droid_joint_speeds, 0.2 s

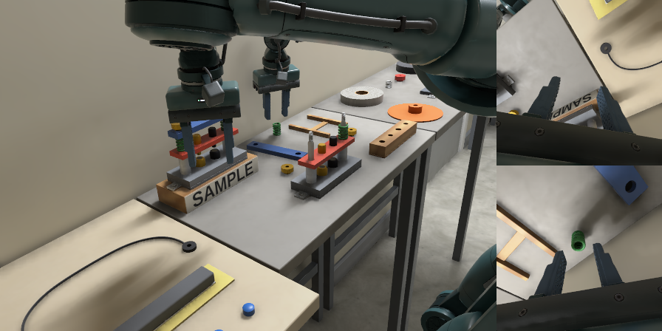R joints 88 12 -109 52 -87 71 -108, 618 -122 64, 12 -7 -99, 50 86 0, 38. L joints 116 58 -124 109 -81 75 1, 430 289 152, 0 0 -100, 71 71 0, 51. Torso joints 441. Base. Camera -59 717 456, 61 -65 -45, -75 -66 -7

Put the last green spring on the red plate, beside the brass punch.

[-0.08, -0.03, -0.01, -0.10, -0.02, -0.06, -0.05, 0.65, 0.00, 0.00, 0.00, 0.00, 0.00, 0.00, 0.00, 0.53, 0.000, 0.000, 0.000, 0.00]
